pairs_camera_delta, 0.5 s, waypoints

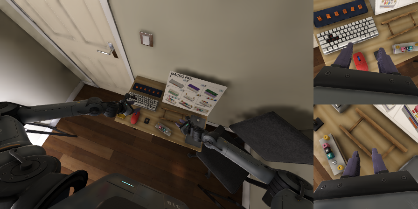R 176 142 822, -37 -19 91, 81 -55 22, 32. L -152 13 748, 45 -6 89, 65 71 -28, 60. Base. Camera 902, 0 -36 -93

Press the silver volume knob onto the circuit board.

R: position x=+170 y=-21 z=+25 rotation rx=-0.2 ry=+9.1 rz=+23.1 | L: position x=+0 y=+0 z=+0
